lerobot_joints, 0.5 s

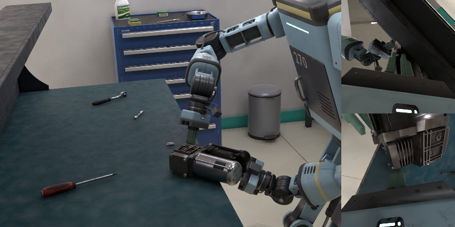R joints 85 32 -93 106 -129 60 -55, 474 -55 38, 30 29 -91, 62 66 42, 0. L joints 6 2 -36 76 12 50 2, 374 0 0, 84 -37 39, 50 81 -31, 14. Torso joints 468. Base. Camera 712 1391 697, -12 -93 -34, -99 14 -5
{"right_j1.pos": 85.1, "right_j2.pos": 31.9, "right_j3.pos": -93.3, "right_j4.pos": 106.1, "right_j5.pos": -128.9, "right_j6.pos": 60.4, "right_j7.pos": -54.7, "right_grip.pos": 0, "left_j1.pos": 6.2, "left_j2.pos": 2.0, "left_j3.pos": -36.4, "left_j4.pos": 75.9, "left_j5.pos": 11.6, "left_j6.pos": 50.3, "left_j7.pos": 2.2, "left_grip.pos": 13, "t1.pos": 467.7, "forward.pos": 0.0, "left.pos": 0.0, "turn_left.pos": 0.0}

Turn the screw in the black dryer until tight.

{"right_j1.pos": 85.1, "right_j2.pos": 31.7, "right_j3.pos": -93.3, "right_j4.pos": 106.1, "right_j5.pos": -129.0, "right_j6.pos": 60.5, "right_j7.pos": -54.6, "right_grip.pos": 0, "left_j1.pos": 6.9, "left_j2.pos": 0.8, "left_j3.pos": -37.4, "left_j4.pos": 73.7, "left_j5.pos": 14.6, "left_j6.pos": 53.8, "left_j7.pos": 8.6, "left_grip.pos": 13, "t1.pos": 467.7, "forward.pos": 0.2, "left.pos": 0.1, "turn_left.pos": 0.0}
